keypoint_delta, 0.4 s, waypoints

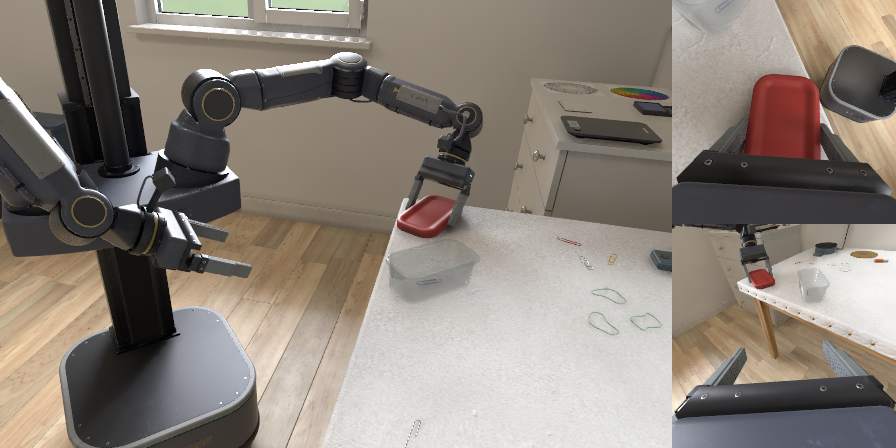R -158 423 685, 78 47 41, 47 0 -88, 110. L 227 504 999, -34 84 -42, -78 0 63, 97. Camera 1273, 1 47 88, 100 -3 0

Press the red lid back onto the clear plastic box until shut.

R500500500501500501500500500 L500486500508500494493500507
